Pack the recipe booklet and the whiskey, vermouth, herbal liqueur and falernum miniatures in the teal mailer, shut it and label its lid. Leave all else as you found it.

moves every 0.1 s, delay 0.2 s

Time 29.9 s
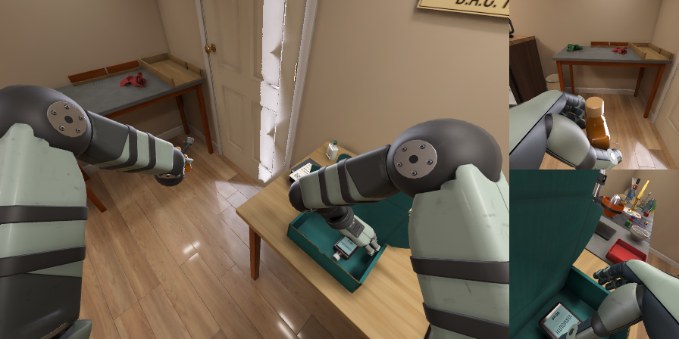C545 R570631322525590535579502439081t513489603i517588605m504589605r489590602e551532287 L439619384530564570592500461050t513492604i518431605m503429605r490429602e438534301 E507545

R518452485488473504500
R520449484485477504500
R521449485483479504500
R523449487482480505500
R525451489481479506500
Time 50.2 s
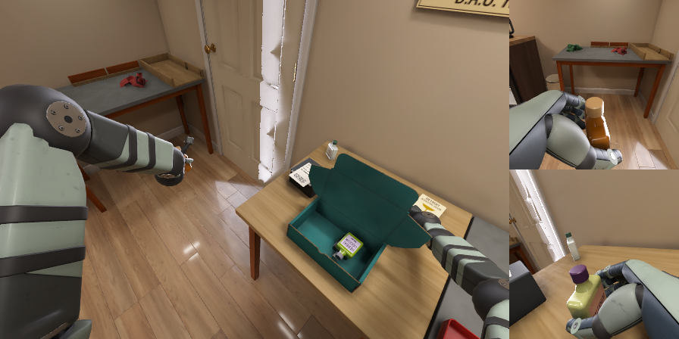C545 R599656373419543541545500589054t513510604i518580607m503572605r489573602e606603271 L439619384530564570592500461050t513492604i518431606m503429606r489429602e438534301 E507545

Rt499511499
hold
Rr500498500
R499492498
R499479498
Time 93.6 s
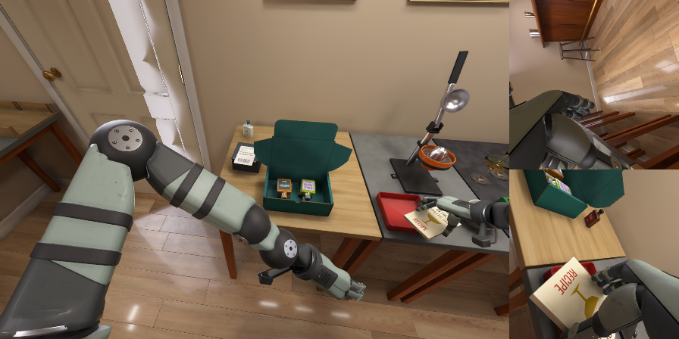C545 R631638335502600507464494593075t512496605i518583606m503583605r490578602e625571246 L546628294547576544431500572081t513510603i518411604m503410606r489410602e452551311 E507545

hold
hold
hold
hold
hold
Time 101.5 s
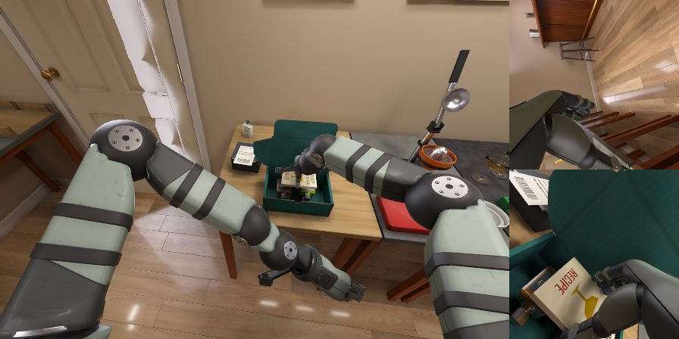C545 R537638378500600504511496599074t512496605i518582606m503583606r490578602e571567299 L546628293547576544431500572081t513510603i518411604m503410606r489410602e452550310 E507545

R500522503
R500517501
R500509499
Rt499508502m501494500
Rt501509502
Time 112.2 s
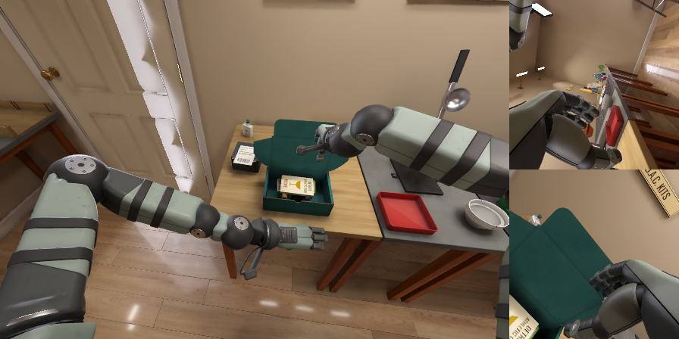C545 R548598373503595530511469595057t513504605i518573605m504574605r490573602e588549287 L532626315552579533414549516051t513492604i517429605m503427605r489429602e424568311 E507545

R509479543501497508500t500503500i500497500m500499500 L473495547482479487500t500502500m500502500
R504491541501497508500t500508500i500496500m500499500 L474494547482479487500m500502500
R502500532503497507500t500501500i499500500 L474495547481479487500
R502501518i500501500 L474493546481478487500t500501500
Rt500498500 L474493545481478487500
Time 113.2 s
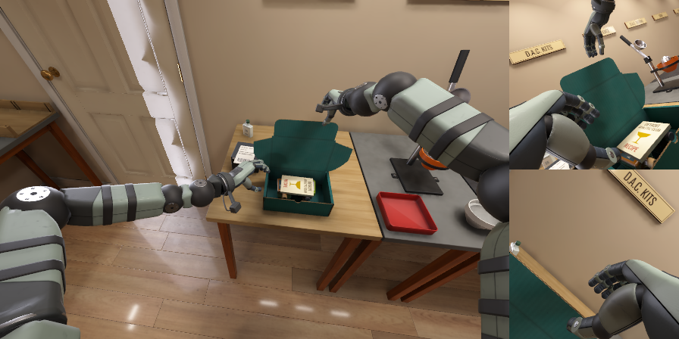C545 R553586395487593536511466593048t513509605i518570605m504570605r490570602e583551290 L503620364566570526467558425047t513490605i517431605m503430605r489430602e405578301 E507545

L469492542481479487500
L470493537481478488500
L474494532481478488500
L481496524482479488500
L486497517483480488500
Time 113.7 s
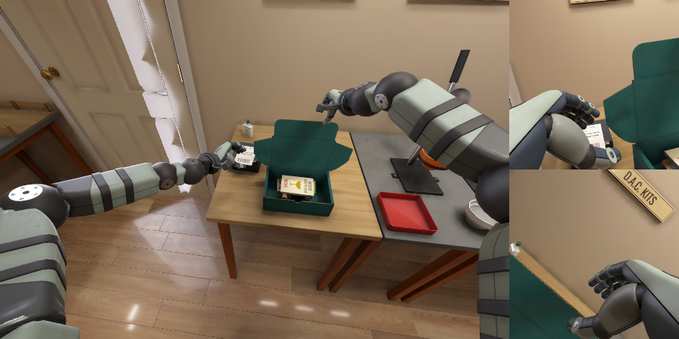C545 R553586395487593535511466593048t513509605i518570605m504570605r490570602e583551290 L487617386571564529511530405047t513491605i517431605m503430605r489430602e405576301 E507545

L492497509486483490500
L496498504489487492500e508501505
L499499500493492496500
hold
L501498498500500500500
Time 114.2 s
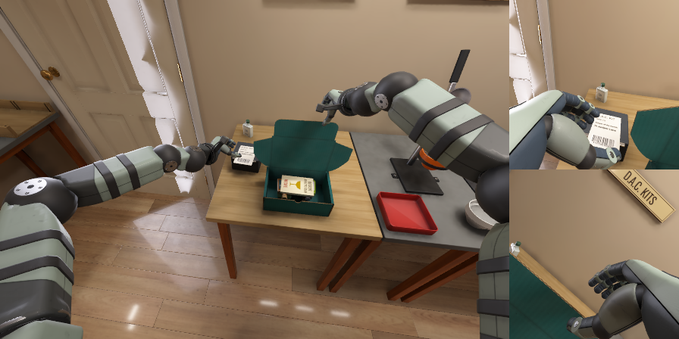C545 R553586395487593535511466593048t513509605i518570605m504570605r490570602e583551290 L482616393573559535543500410047t513491605i517431605m503430605r489430602e408575304 E507545

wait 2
L500500499
hold
R500503499t500503500i500496500m500497500r500497500
R500510499t500505500i500495500m500495500r500495500
R500515499i500495500m500495500
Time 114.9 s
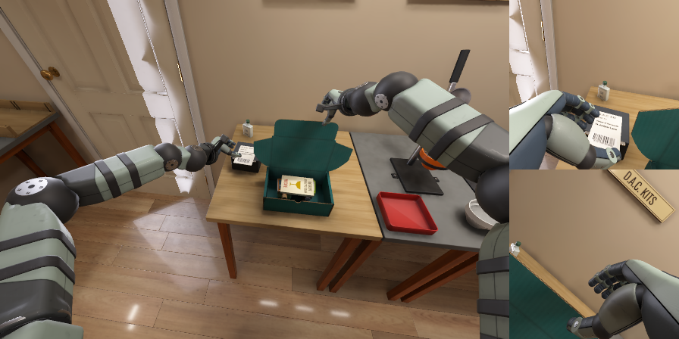C545 R553586395487593535511466593048t513509605i518570605m504570605r490570602e583551290 L482616393573559535543500410047t513491605i517431605m503430605r489430602e409575304 E507545

R500517499t500504500i500495500m500495500r500495500
R500517499t500504500i500495500m500495500r500495500
R501517499t500504500i500495500m500495500r500495500
R501515498t500504500i500495500m500495500r500495500
R500513498t500505500i500496500m500495500r500495500
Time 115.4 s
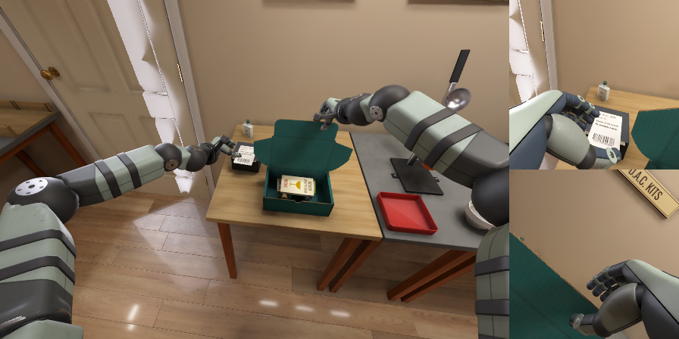C545 R553593396487593535511466593036t513514605i518563605m504563605r490564602e584554291 L482616393573559535543500410047t513491605i517431605m503430605r489430602e409575304 E507545

R500508498t500505500i500495500m500495500r500495500
R500504498t499505500i500495500m500495500r500495500
Rt499505500i500495500m500495500r500495500
Rt500505500i500495500m500495500r500495500
Rt500505500i500495500m500495500r500495500
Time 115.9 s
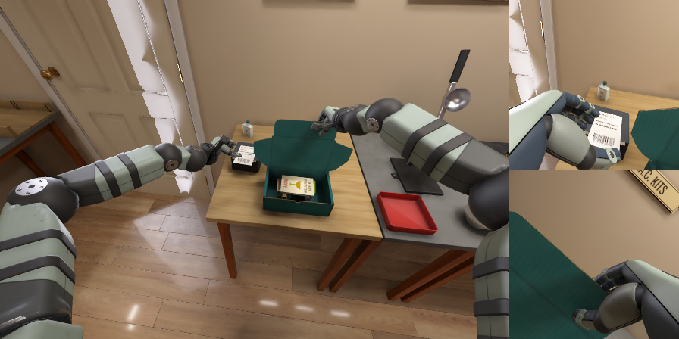C545 R553599396487593535511466593021t513522605i518555605m504555605r490556602e586557291 L482616393573559535543500410047t513491605i517431605m503430605r489430602e409575304 E507545

Rt500506500i500495500m500495500r500495500
R500499498502500499500t500506500i500495500m500495500r500495500
R500499496506500499500t500506500i500495500m500495500r500495500
R500500494510500499500t500506500i500495500m500495500r500495500
R501501493513500499500t500506500i500495500m500495500r500495500
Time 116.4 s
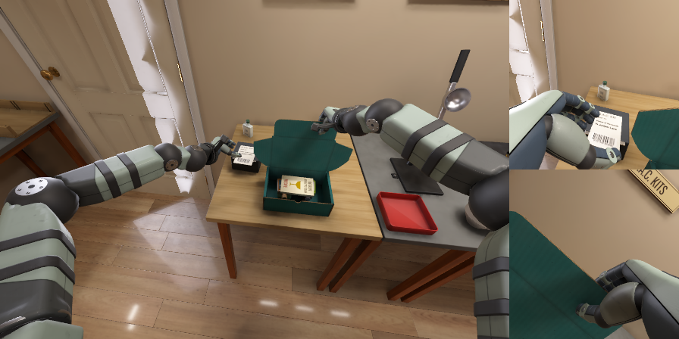C545 R553599395487592537510464593006t513529605i518548606m504547606r490548602e587557290 L482616393573559535543500410047t513491605i517431605m503430605r489430602e409575304 E507545

R500501493515500498500t500505498i500497499m500499499r500494500
R500502493516500498500t501513494i499493496m500498498
R500503493517500498500t502521491i499487494m500497497
R500503494517500498500t503524490i499488494r500497498
R500503494517500498500t502521491i499491496m500496498r501495497e508517498
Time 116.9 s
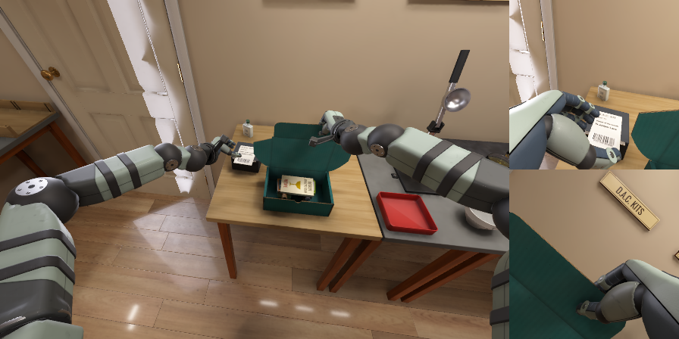C545 R552599393489581558509442581001t513530605i518545606m504543604r490542603e596561286 L482616393573559535543500410047t513491605i517431605m503430605r489430602e409575304 E507545

R500504494517500498500
R500506494517500498500
R500509495517500498500
R500512495517501499500
R501517496516501498500
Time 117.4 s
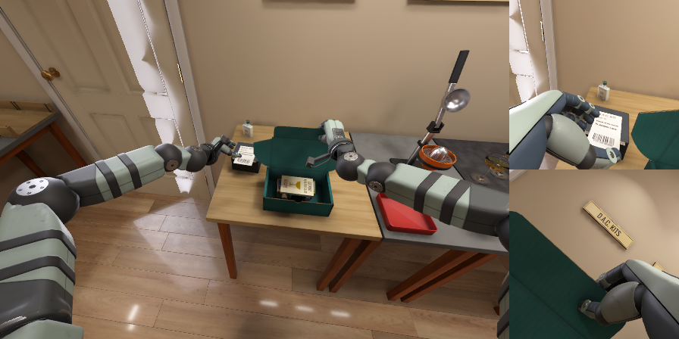C545 R552601391491563577507423564000t513532604i517544605m503543604r490542603e599567285 L482617393573559535543500410047t513491605i517431605m503430605r489430602e409575304 E507545

R501521497514500498500
R501524499510500498500t501517493m501494497
R501523500506500499500
hold
hold
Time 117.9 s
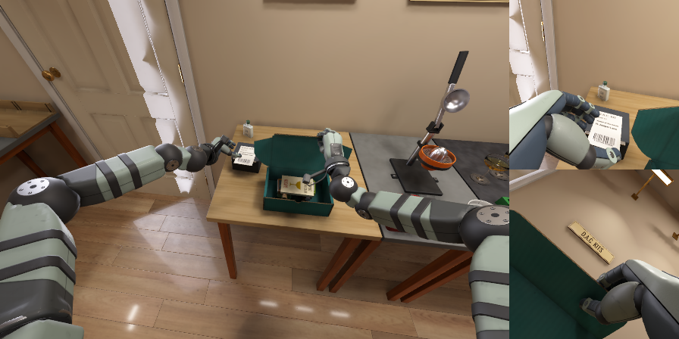C545 R552605390493542590505410542000t513535603i517545605m503545605r489545603e593576291 L482617393573559535543500410047t513491605i517431605m503430605r489430602e409575305 E507545

R501505499500500500500
hold
hold
hold
R501498501494500500500t501509497i500496499m500497499r501496498
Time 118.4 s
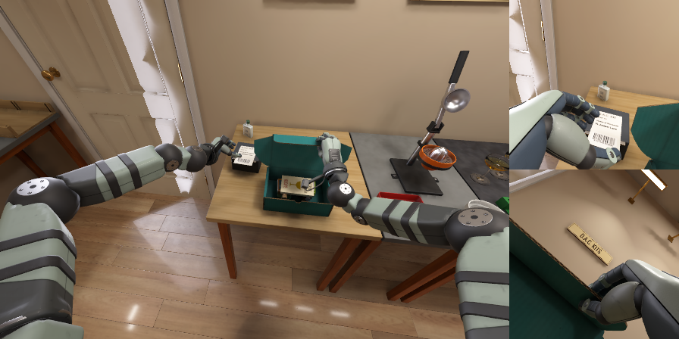C545 R552608390493539592505408539000t513533604i517544605m504544605r489544603e591579291 L482617393573559535543500410047t513491605i517431605m503430605r489430602e409575304 E507545

R501491502490500501500t499500500i500500501m500499500r500499500
R501487501488500502500t500499500i500501500m500501500r500501500
R501489500488500501500m500501500
R501490500488500501500t500499500i500501499m500501500r500502500
R501491500489500501500m500502500
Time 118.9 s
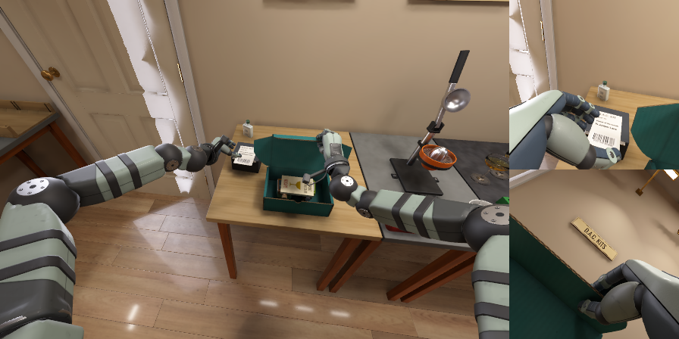C545 R552605390493549587506413549001t513532605i517545606m504545605r489545603e595573289 L482617393573559535543500410047t513491605i517431605m503430605r489430602e409575304 E507545

R500487494491500502500t500495500i500505500m500505500r500505500
R499481487492500501500t500492500i500510500m500509500r501508499e511490489
R497475479494500501500t500489500i500512500m500511500r500511499
R499474475496500502500t500488500i500513500m499512500r500513499
R510476477495501509500t500488500i500512500m499512500r500510500
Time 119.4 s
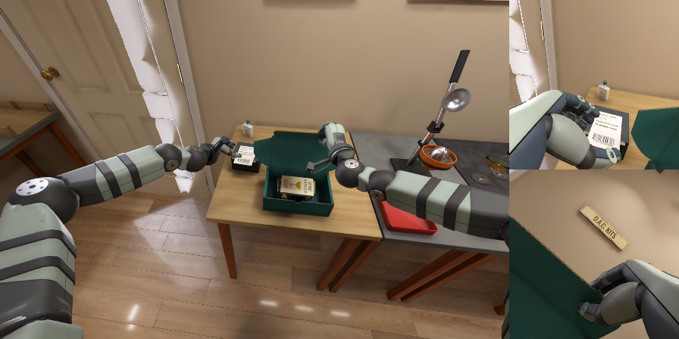C545 R552598387492564576508424565013t513526605i517552605m504552605r490551603e602564281 L482616393573559535543500410047t513491605i517431605m503430605r489430602e409575304 E507545

R525483483492503517500t500488500i500512500m499512500r500512500
R540496492489504523500r500510500
R549509497488505526500r500507500
R550521497487505527500
R547527495487505526500
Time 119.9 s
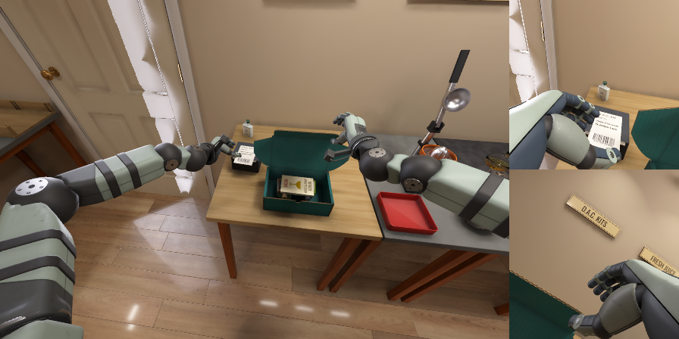C545 R560590379480569569525435572044t513511605i517568605m503568605r490567602e610562273 L482616393573559535543500410047t513491605i517431605m503430605r489430602e409575304 E507545

R544532497488504525500
R543534500489504524500e507519492
R540535503490504522500
R537533504490504520500
R528525504491503518500
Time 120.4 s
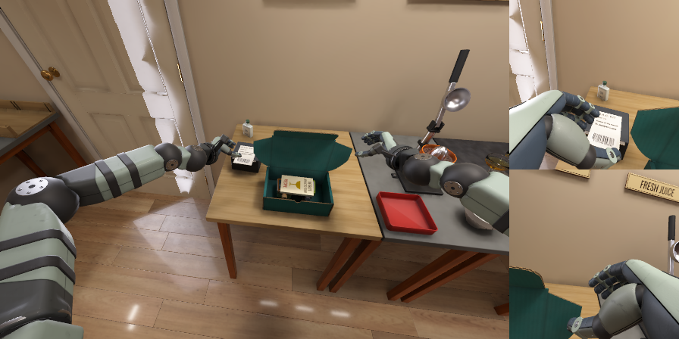C545 R585606378451567556556475579048t513509605i517570605m503569605r490570602e617571264 L482616393573559535543500410047t513491605i517431605m503430605r489430602e408575304 E507545

R519517502493503516500
R508508501496502510500
R502502499
hold
hold
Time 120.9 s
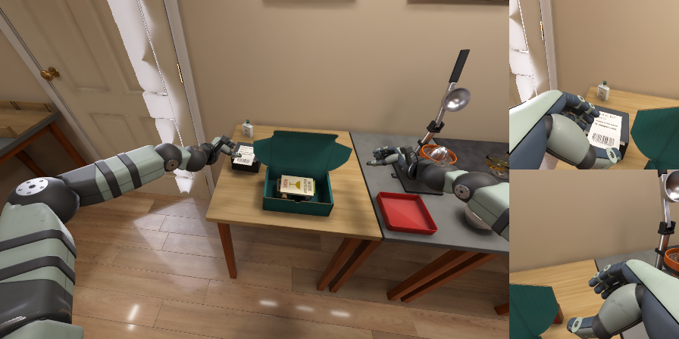C545 R596617379437558551563501578048t513509605i517570605m503569605r490570602e616575265 L482617393573559535543500410047t513491605i517431605m503430605r489430602e408575304 E507545

hold
hold
R499499500
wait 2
R499499499
hold
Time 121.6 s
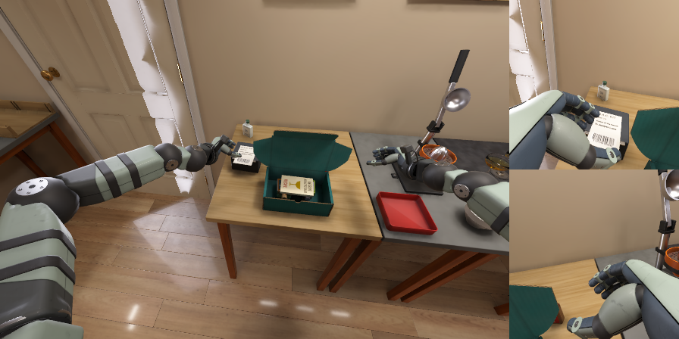C545 R596616380437559551563500578048t513509605i517570605m503569605r490570602e616574266 L482616393573559535543500410047t513491605i517431605m503430605r489430602e408575304 E507545

hold
R496502507503501503500t500505500i500496500m500497500r500496500 L505503507501499497500t500497500i500503500m500503500r500503500
R492505516505502506500t500506500i500495500m500495500r500495500 L511507516503498494500t500495500i500505500m500505500r500505500
R488508523506503508500t500506500i500495500r500495500 L516512524504497492500r500505500
R484507524507503508500t500505500i500495500m500495500r500495500 L519513526505497491500t500496500i500505500m500505500r500505500
R480505518506503506500t500504500i500495500m500495500r500495500 L524511520504497492500t500496500i500505500m500505500r500505500
R477503510504502503500t500504500i500495500r500495500 L526506511503498494500t500496500i500505500m500505500r500505500
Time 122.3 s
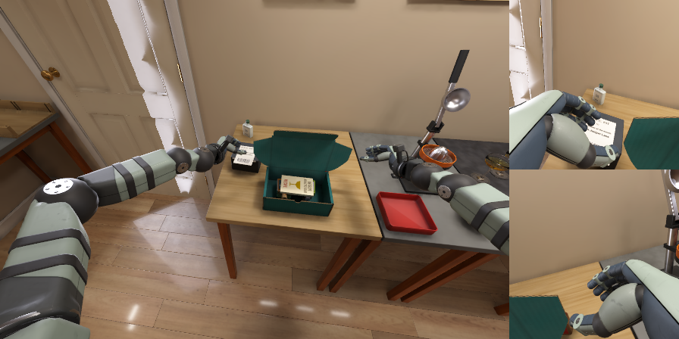C545 R592618387434550556565500576038t513515605i517565605m503565605r490565602e613578270 L487620400577551539545500411039t513486605i517435605m503435605r489434602e414579307 E507545

R477500504t500504500i500496500m500495500r500494500 L526501503t500496500i500505500m500505500r500505500
R478500502t500504500i500496500m500496500r500494500 L523500498t500496500i500505500m500505500r500505500
R481499501t500505500i500496500m500496500r500494500 L519500496t500496500i500505500m500505500r500505500
R485499501t500505500i500496500m500495500r500494500 L515500497t500496500i500505500m500505500r500505500
R491499500t500505500i500496500r500494500 L508500498t500495500i500505500m500505500r500505500
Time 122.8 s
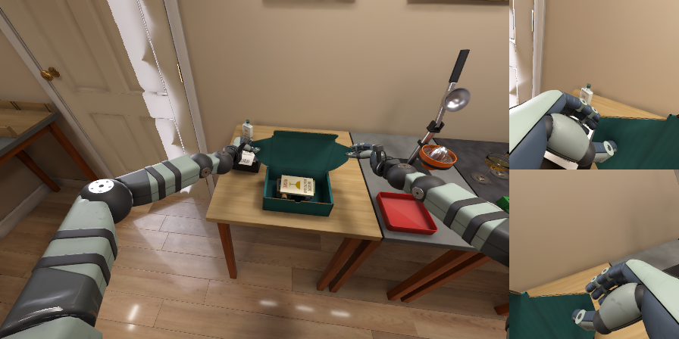C545 R581620392433544560567500575025t513520605i517558605m503558605r490557602e608581276 L500622405579544542547500412026t513481605i517443605m504442605r489442602e426584311 E507545

Rt500505500i500496500m500495500r500500499 Lt500495500i500505500m500505500r500505500
Rt500505500i500496500m500495500 Lt499500500i500505500m500505500r500506500
Rt500505500i500495500m500495500 Li500505500m500505500r500506500
Rt500505500i500495500m500495500r500501500 L499499499i500505500m500505500r500506500
Rt500505500i500495500m500495500 Lt500501500i500506500m500505500r500506500
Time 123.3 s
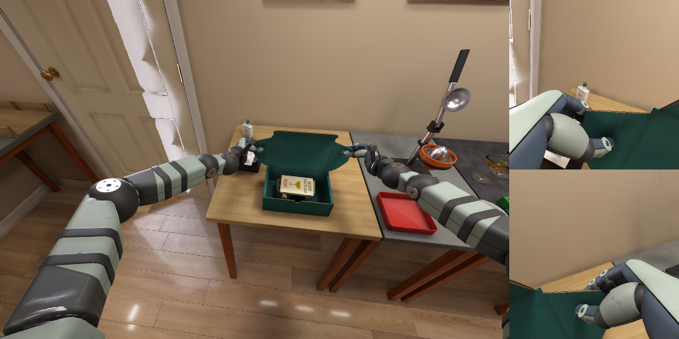C545 R578620392433544560567500575010t513528605i517551605m503550605r490554602e607581277 L503623404579544542547500412015t513478605i517451606m504450605r489450602e429584312 E507545

R499499495500501501500i500495500m500495500 L500499495501499500500i500506500m500505500r500506500e501506500
R497499491500503501500t500500499i500495500m500500499e503505497 L500499491501497500500t500498500r500501499
R495500488500505500500i500495500m500500499 L500500488500495500500t501493498i500502498m500500499r500503499
R494500487500507500500t500507498i500498499m500497499 L502500486500493500500t501488497i500504497m500500498r501503499
R492499486500508500500t501513497i500497498m500495499r500499500 L503500485500492500500t502485496i500505497m500501498r501503499
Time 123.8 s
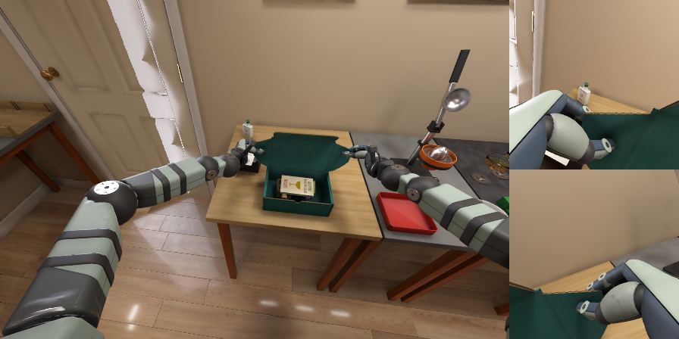C545 R578620390435544562569500572005t513529605i517545606m503548605r490555602e609582275 L503623402577544546551500414008t512478605i517458605m504456605r489454603e428585311 E507545

R490500485500509500500t502516495i500495497m500494498 L504500484500491499500i500503498r501505498
R489500486500510500500m501493497r500498499 L505499484500491499500
R488500487500510500500t502511496i499494497m501492496r500497499 L507499484500490500500i500503499m500503499
R487500489500510500500m501491496 L509499486500490500500
R486500490500510500500t502509497i499493497 L510499487500490499500i499505498m500504499
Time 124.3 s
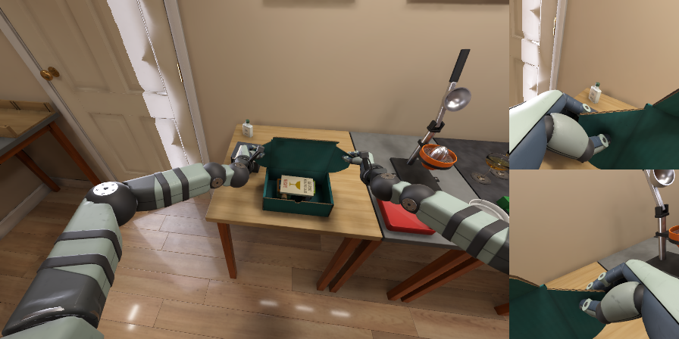C545 R575620384446544571580500561000t512535604i518545605m503549606r490555602e611582272 L504623396570544556563500422001t512471603i518459603m503456604r489452604e428586311 E507545

R485501492500510500500 L511500489500491499500t501493498i499507497m500504499
R485501492500510501500 L511500489500491499500
R485502493500509501500m500494497 L511501490500490499500i499508497r500501500
R485502493500509500500 L512501490501490500500r500501500
R484503494500510500500m500496498 L513502490501491500500i499508497
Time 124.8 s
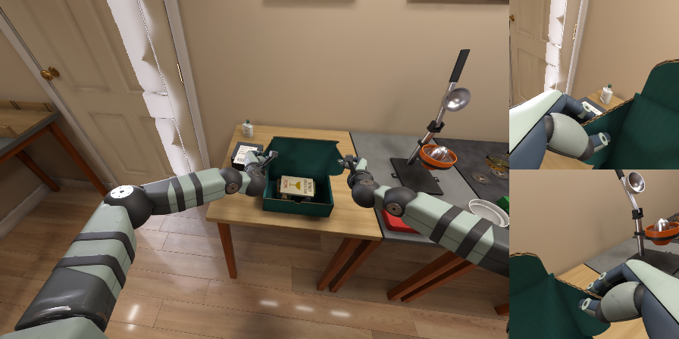C545 R571621380460544580589500545000t513534604i517546605m504546605r490553601e609583275 L508624391559544568576500434000t512470603i518458604m503458604r490458602e434590312 E507545

R484504493500510500500 L514503490501491499500i500507498m500501500
R485507491500509500500 L513505489502491498500i500508497r500501500
R486510489499507500500 L513508487503493497500
R488513487499504501500 L511511486505496497500
R492515487499502501500 L508514486506498496500t499494498m501503498r500501499
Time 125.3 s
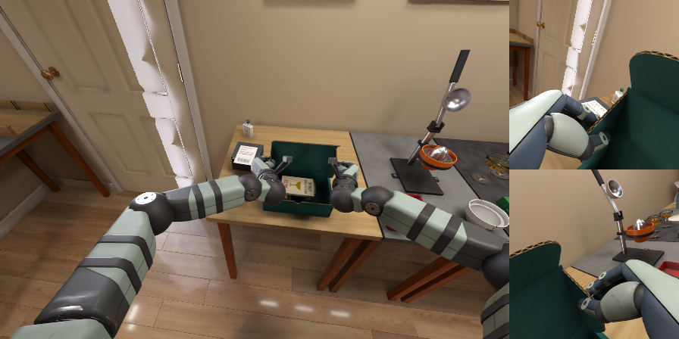C545 R565622377475543587596499528000t514534604i517547605m503546605r490553601e604587280 L512625387546541579586500450001t513470603i517455606m503457605r490458602e445595312 E507545

R495517488t499510496 L506517486507500496500
R497517489 L504518488507501495500
R499517490499499500500 L501519490507501496500
R501517492 L499519492506501496500
R502515494 L498516494505502497500t499496499i499512495
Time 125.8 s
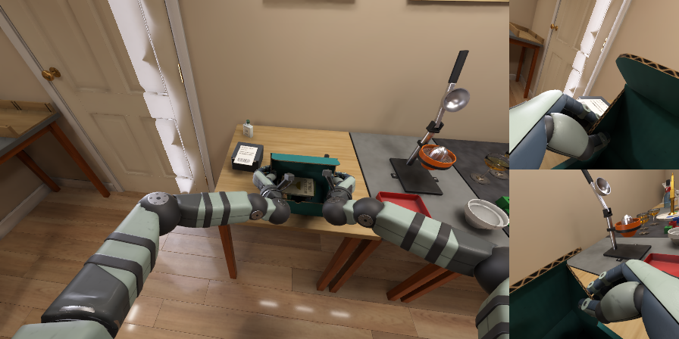C545 R564629371478543588597499524000t514535604i517548605m503546605r490553601e604591281 L512631382544526586589500455002t513469603i517454606m504455605r490460601e448595313 E507545

R502512495 L498514495504502497500
L499509497i499512495
R499503500 Li500513495
Ri500492497m500498499
Li499511495
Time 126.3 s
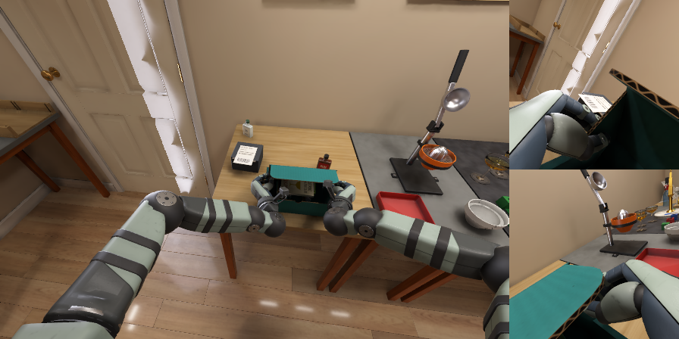C545 R565634367478544587597500525000t513534604i517546605m503545605r490553601e604589280 L511636379545517588589500454001t513470603i517457605m504457604r490459601e450594313 E507545

L502501499500501500500
hold
Rt500508497i499494498 Lt498494498i498512494m500501500
R499500500t500503499i500498499m500499500
R498500499t500499500i500501500m500501500
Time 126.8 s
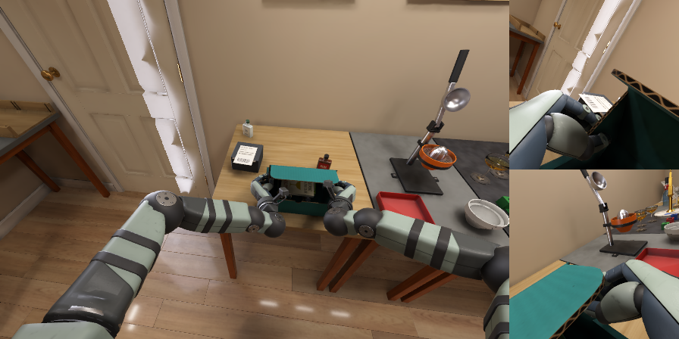C545 R565634367478544587597500524000t513534604i518546605m503545605r490553601e604589280 L510636379545517588589500455000t513470603i516457605m504458604r490459601e450594313 E507545

R498500498r500501500 Li502510496
R498500497t500499500i500501500m500501500r500502500
R499500497t500499500m500501500
R499500496t500497500i500502500m500503500r500504500 L502500500
R499500492t500493500i500506499m500508499r500507500
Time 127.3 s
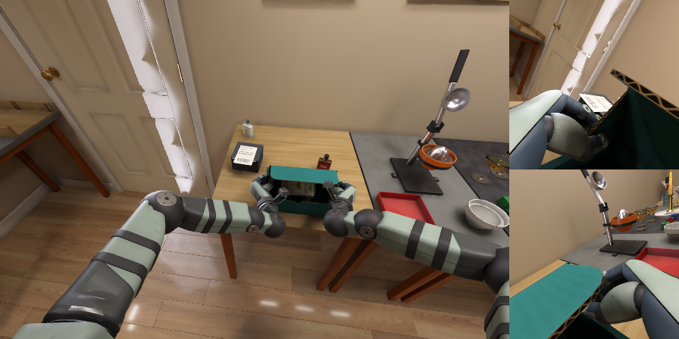C545 R565634366478544587597500525003t513532604i518549605m503547605r490554601e605589279 L510636379545517588589500454000t513471603i518458605m504458604r490459601e450594313 E507545

R500501487t500490500i500511499m500512499r500510501
R505498482499499498500t500488500i499515499m501513500r500512501
R512494481498497496500t500487500i500513500m501511500r500512501
R522486483496493492500t500487500i500510501m500510501r500512500
R529479488493489488500t500487500i500509500m500510500r500512500
